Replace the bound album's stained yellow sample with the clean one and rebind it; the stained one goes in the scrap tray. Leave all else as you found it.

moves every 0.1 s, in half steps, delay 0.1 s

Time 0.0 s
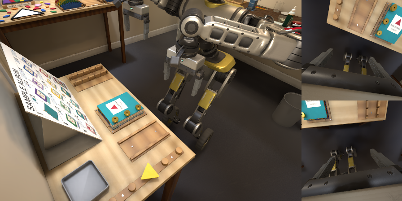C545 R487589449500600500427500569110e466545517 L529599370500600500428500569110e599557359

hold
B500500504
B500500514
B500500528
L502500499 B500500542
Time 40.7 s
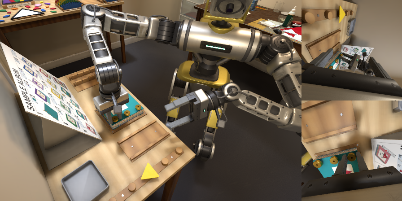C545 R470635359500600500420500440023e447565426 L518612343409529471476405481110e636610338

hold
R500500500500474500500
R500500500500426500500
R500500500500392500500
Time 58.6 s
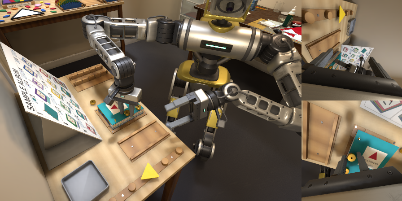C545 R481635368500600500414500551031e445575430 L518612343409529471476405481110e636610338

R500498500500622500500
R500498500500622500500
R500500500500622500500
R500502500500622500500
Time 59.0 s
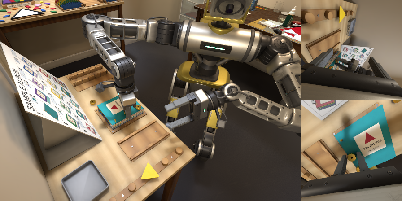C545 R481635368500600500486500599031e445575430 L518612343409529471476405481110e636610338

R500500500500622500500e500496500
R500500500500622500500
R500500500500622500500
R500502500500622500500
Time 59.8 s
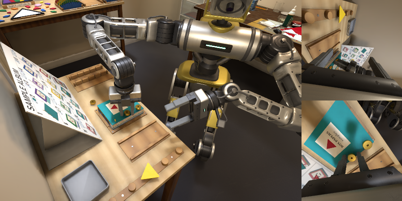C545 R481635368500600500600500493031e445575430 L518612343409529471476405481110e636610338

R500498500501622502500
R500498500501622502500
R500500500500622500500
R500502500500622500500
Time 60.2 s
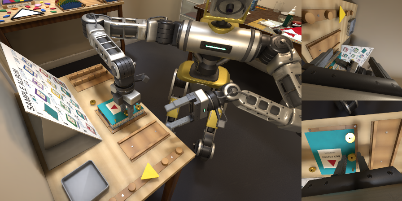C545 R481635368500600500556500417031e445574430 L518612343409529471476405481110e636610338

R500500500500622500500e500494500
R500500500500622500500
R500500500500622500500
R500502500500614500500
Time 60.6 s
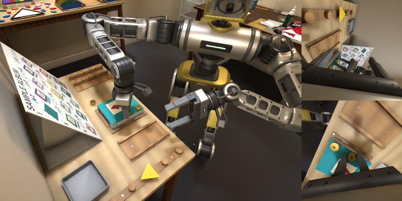C545 R481635368500600500471500404031e445574430 L518612343409529471476405481110e636610338

R500500500500572500500
R500500500500526500500
R500500500
hold
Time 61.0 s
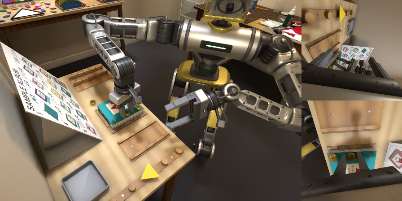C545 R481635368500600500433500426031e445574430 L518612343409529471476405481110e636610338

R500500500500500500469
hold
hold
hold
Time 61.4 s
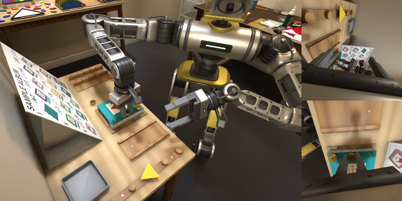C545 R481635368500600500433500426023e445574430 L518612343409529471476405481110e636610338

R500500500500492500500
R500500500500450500500e501496497
R500500500500404500500
R500500500500382500500
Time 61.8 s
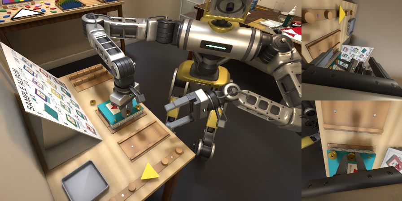C545 R481635368500600500463500407023e445574430 L518612343409529471476405481110e636609338

R500500500500380500500
R500500500500378500500e501494502
R500500500500378500500
R500500500500378500500
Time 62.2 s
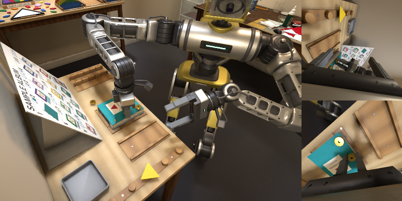C545 R481635368500600500549500413023e445573430 L518612343409529471476405481110e636610338

R500500500500378500500
R500500500500378500500
R500500500500378500500e500496500
R500500500500378500500
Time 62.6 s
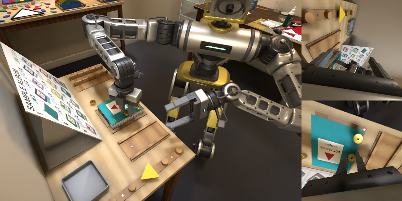C545 R481635367500600500600500495023e445574430 L518612343409529471476405481110e636610338

R500500500500378500500
R500500500500378500500
R498500501500378500500
R498500501500378500500e500498500
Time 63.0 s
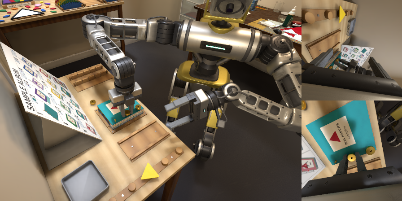C545 R481635367500600500574500567023e445575430 L518612343409529471476405481110e636610338

R498500501500378500500
R498500501500378500500
R498500501500378500500
R498500501500378500500e501494502
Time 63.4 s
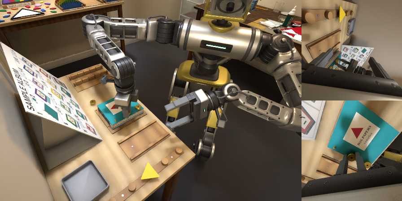C545 R481635368500600500494500600023e445575430 L518612343409529471476405481110e636610338

R498500501500378500500
R498500501500378500500
R498500501500378500500
R500500500500378500500
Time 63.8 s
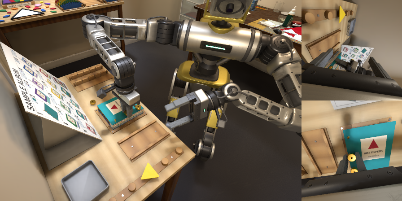C545 R481635368500600500418500558023e445575430 L518612343409529471476405481110e636610338

R500500500500378500500
R500500500500378500500e500496500
R500500500500386500510
R500500500500426500507
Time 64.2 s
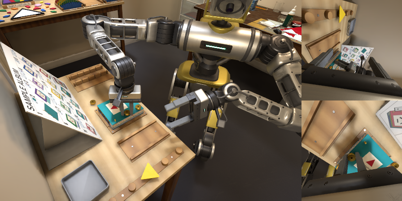C545 R481635368500600500403500474033e445575430 L518612343409529471476405481110e636610338

hold
hold
R500500500500508500500
R500500500500550500500
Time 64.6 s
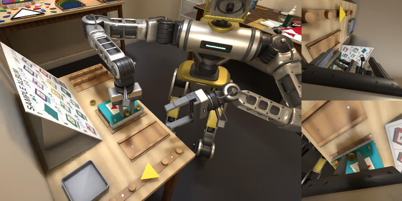C545 R481635368500600500407500464030e445575430 L518612343409529471476405481110e636610338

R500500500500596500500
R500500500500618500500e500496500
R500500500500622500500
R500500500500622500500
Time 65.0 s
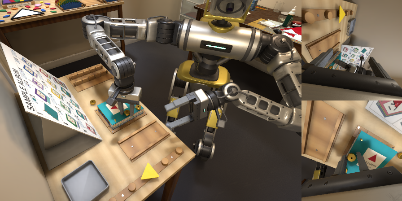C545 R481635368500600500409500540030e445575430 L518612343409529471476405481110e636609338

R500500500500622500500
R500500500500622500500e501492502
R500500500500622500500
R500498500500622500500
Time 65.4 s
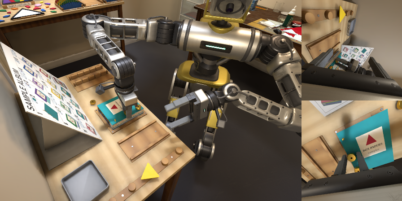C545 R481635368500600500475500597030e445574430 L518612343409529471476405481110e636610338

R500498500500622500500
R500500500500622500500
R500500500500622500500
R500500500500622500500e500494500
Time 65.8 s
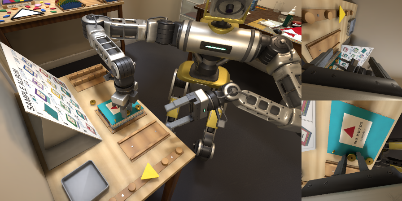C545 R481635368500600500560500580030e445575430 L518612343409529471476405481110e636610338

R500500500500622500500
R500500500500622500500
R500502500500622500500
R500500500501622502500e500494500
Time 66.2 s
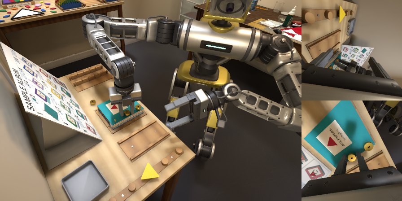C545 R481635368500600500600500503030e445574430 L518612343409529471476405481110e636610338

R500500500501622502500
R500500500500622500500
R500500500500622500500
R500500500500622500500
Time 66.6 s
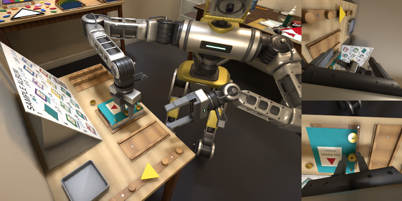C545 R481635368500600500556500417030e445574430 L518612343409529471476405481110e636610338

R500500500500622500500e501492502
R500500500500622500500
R500498500501622502500
R500500500500622500500
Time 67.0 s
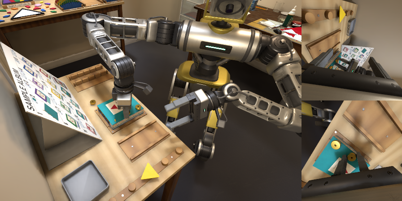C545 R481635368500600500481500402030e445573430 L518612343409529471476405481110e636610338

R500502500500614500500
R500500500500572500500
R500500500
R500500500500504500500
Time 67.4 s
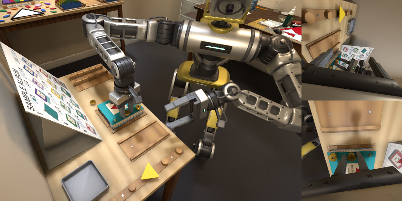C545 R481635368500600500433500426030e445574430 L518612343409529471476405481110e636610338

hold
hold
R500500500500500500470
hold
hold
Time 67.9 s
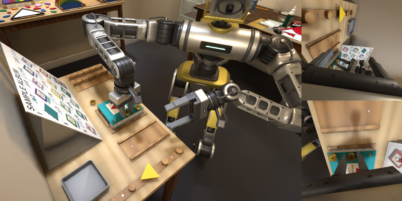C545 R481635368500600500433500426024e445574430 L518612343409529471476405481110e636610338

hold
R500500500500492500500
R500500500500450500500e501494497
R500500500500404500500
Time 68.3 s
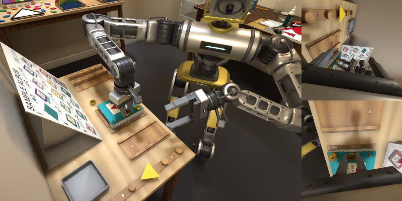C545 R481635368500600500444500417024e445573430 L518612343409529471476405481110e636610338

R500500500500382500500
R500500500500378500500
R500500500500378500500
R501500502500378500500e501494502
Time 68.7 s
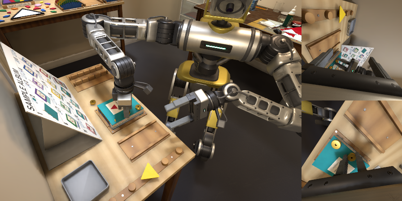C545 R481635367500600500529500404024e445574430 L518612343409529471476405481110e636610338

R501500502500378500500
R500500500500378500500
R500500500500378500500
R500500500500378500500
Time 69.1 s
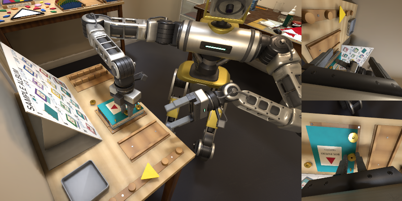C545 R481635368500600500593500462024e445574430 L518612343409529471476405481110e636610338

R500500500500378500500e500496500
R498500501500378500500
R498500501500378500500
R498500501500378500500
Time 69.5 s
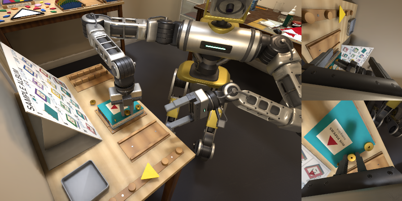C545 R481635368500600500587500549024e445574430 L518612343409529471476405481110e636610338

R498500501500378500500
R498500501500378500500e500498500
R498500501500378500500
R498500501500378500500
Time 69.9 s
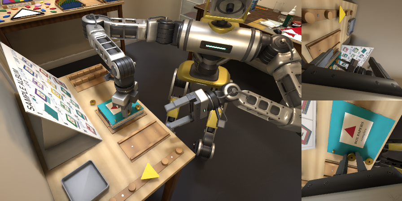C545 R481635368500600500516500599024e445574430 L518612343409529471476405481110e636610338

R498500501500378500500
R497500499500378500500e500498500
R497500499500378500500
R498500501500378500500
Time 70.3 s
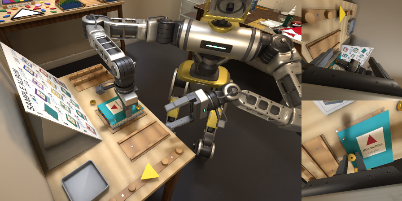C545 R481635368500600500433500574024e445575430 L518612343409529471476405481110e636610338

R498500501500378500500
R500500500500378500500e500498500
R500500500500378500500
R500500500500386500510
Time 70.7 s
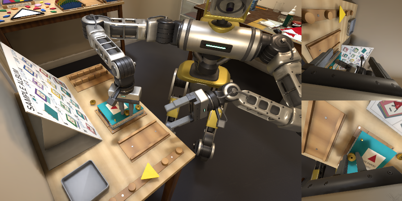C545 R481635368500600500400500494024e445575430 L518612343409529471476405481110e636610338

R500500500500428500507
R500500500500472500500
hold
R500500500500508500500
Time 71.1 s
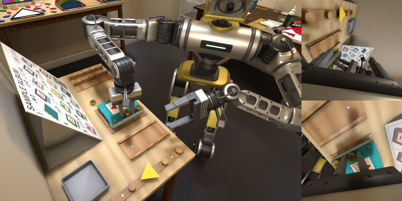C545 R481635368500600500407500462031e445575430 L518612343409529471476405481110e636610338

R500500500500550500500e501492502
R500500500500596500500
R500498500500618500500
R500500500500622500500
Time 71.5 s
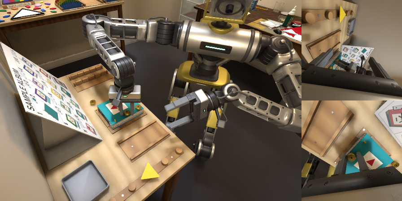C545 R481635368500600500402500519031e445575430 L518612343409529471476405481110e636610338

R500502500500622500500
R500500500500622500500e500496500
R500500500500622500500
R500500500500622500500
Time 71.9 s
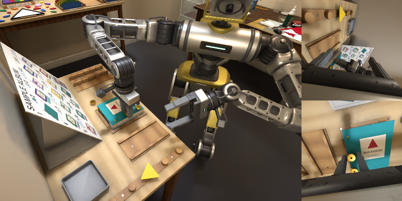C545 R481635368500600500454500589031e445574430 L518612343409529471476405481110e636610338

R500500500500622500500
R500498500500622500500e501492502
R500500500500622500500
R500500500500622500500
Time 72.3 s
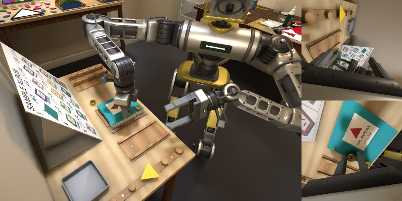C545 R481635368500600500540500592031e445574430 L518612343409529471476405481110e636610338

R500500500500622500500
R500500500500622500500
R500500500501622502500e499498498
R500500500501622502500
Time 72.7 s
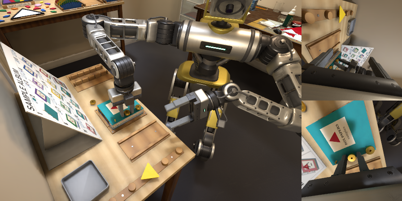C545 R481635368500600500597500526031e445574430 L518612343409529471476405481110e636610338

R502500499500622500500
R500502500500622500500e501494502
R500500500500622500500
R499498498500622500500
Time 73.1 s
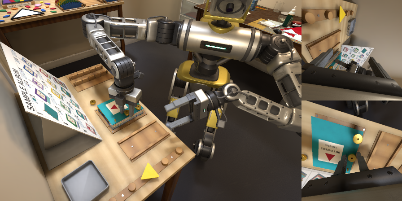C545 R481635368500600500580500441031e445573430 L518612343409529471476405481110e636610338

R500500500500622500500
R500502500501622502500
R500500500501622502500e499498498
R500500500500622500500
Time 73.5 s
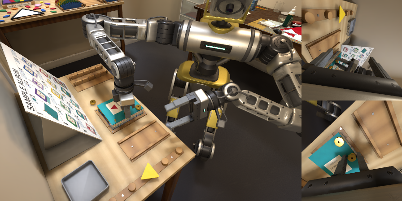C545 R481635368499600500504500400031e445574430 L518612343409529471476405481110e636610338

R500500500500622500500
R500502500500614500500e501492502
R500500500500572500500
R500498500500528500500
